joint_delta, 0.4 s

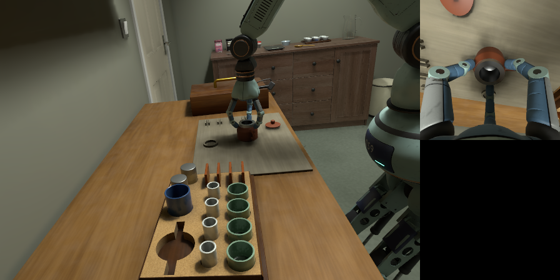R joints 18 26 111 4 33 -93, 422 -146 68, 2 -1 -100, 31 95 -1, 60, tips 0 -39 147, 33 19 146, -33 19 146. Torso joints 255. Base. Camera 520 782 437, 3 -91 -41, -99 1 -11

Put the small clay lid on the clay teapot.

R525459518507529518487t500506500i495498500m505498499 B500500500
